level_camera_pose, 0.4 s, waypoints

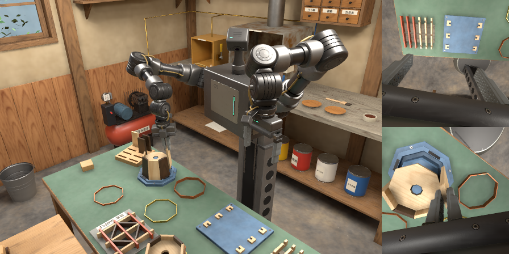R -141 756 1276, 9 100 -1, 99 -9 -6, 8. L 198 496 803, 0 100 0, -53 0 85, 110. Base. Camera 920, -2 45 89, 100 3 0
R465689569509600499599491494008 L549624451500600500447500585110 B500500500

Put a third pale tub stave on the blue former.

R464699569508600499599492494000 L550624451
